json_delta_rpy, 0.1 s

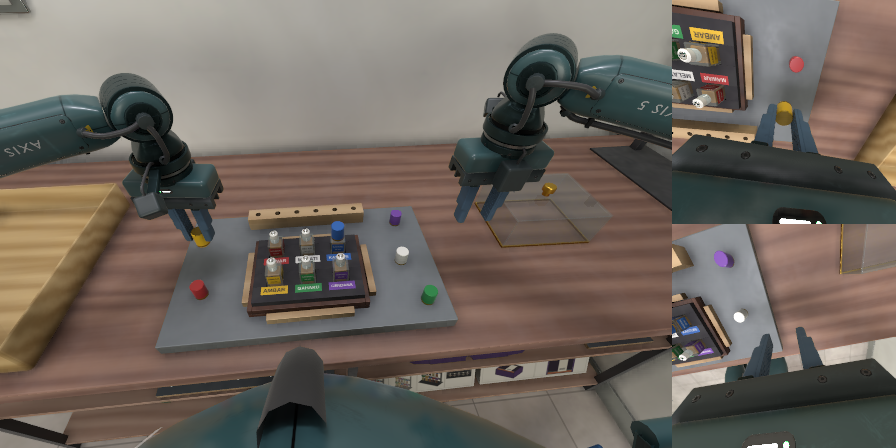R 425 -261 157, 0 0 -100, 0 -100 0, 34. L 461 182 122, 1 0 -100, 12 99 0, 21. Base. Camera 110 -8 475, 70 -7 -71, -10 -99 0

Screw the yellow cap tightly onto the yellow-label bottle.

{"left": {"position": {"x": -5.2, "y": -10.3, "z": 8.9}, "rotation": {"roll": 0.0, "pitch": -0.1, "yaw": 9.9}, "grip": 0.00}}
